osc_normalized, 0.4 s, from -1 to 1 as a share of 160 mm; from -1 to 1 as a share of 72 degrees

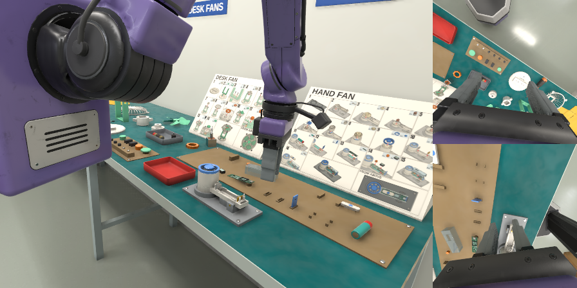R 355 -388 109, 0 0 -100, -100 1 0, 32. L 510 281 329, 0 0 -100, 0 100 0, 94. Base. Camera -196 -498 342, 87 38 -31, 42 -90 6

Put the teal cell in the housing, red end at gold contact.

[0.094, -0.480, -0.106, 0.002, 0.006, 0.347, 0.32, 0.000, 0.000, 0.000, 0.000, 0.000, 0.000, -1.00, 0.000, 0.000, 0.000]
